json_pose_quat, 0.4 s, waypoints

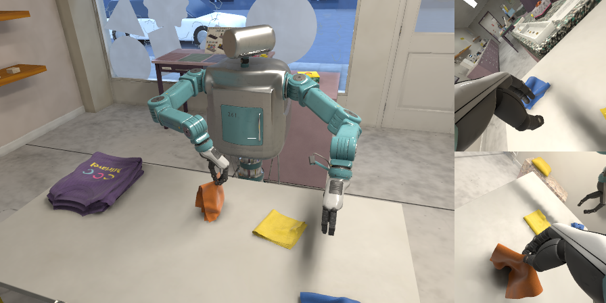R 524 17 947, -1 -22 -98, 4 98 -22, 0, tips 15 47 122, 23 56 125, 4 56 125. L 679 428 968, 0 1 -100, -100 0 0, 39, tips 15 -20 124, 21 -74 125, 4 -75 126. Base. Camera 1458 420 1618, -82 -31 -48, -33 94 -4
{"right": {"position": [0.524, 0.017, 0.947], "rotation": [0.003, -0.018, -0.994, 0.108], "gripper": 0.000, "thumb": [0.015, 0.047, 0.122], "index": [0.023, 0.056, 0.125], "middle": [0.004, 0.056, 0.125]}, "left": {"position": [0.679, 0.428, 0.968], "rotation": [0.003, -0.707, 0.707, 0.000], "gripper": 0.039, "thumb": [0.015, -0.020, 0.124], "index": [0.021, -0.074, 0.125], "middle": [0.004, -0.075, 0.126]}, "base": [0.000, 0.000, 0.000]}

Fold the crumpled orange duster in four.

{"right": {"position": [0.523, 0.039, 0.930], "rotation": [0.002, -0.019, -0.993, 0.114], "thumb": [0.020, 0.073, 0.107], "index": [0.019, 0.035, 0.115], "middle": [0.005, 0.046, 0.120]}, "left": {"gripper": 0.040, "middle": [0.004, -0.074, 0.126]}}
